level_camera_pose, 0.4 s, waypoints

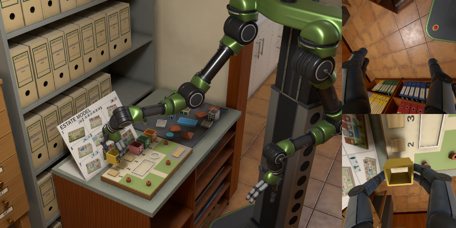R -265 1175 1576, 1 100 1, 87 -1 -49, 51, tips 0 -34 145, 12 34 146, -12 34 146. L 401 1267 1371, -38 90 -22, 79 43 44, 126, tips 0 75 145, 12 -74 147, -12 -74 147. Base. Camera 2095, 0 52 85, 100 0 0
R434794644501600501587499451051t500500500i500500500m500500500 L600817593462590478579543544126t500500500i500500500m500500500 B500500500

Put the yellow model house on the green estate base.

R432805640500600500587500451036t500512497i500489498m500488498
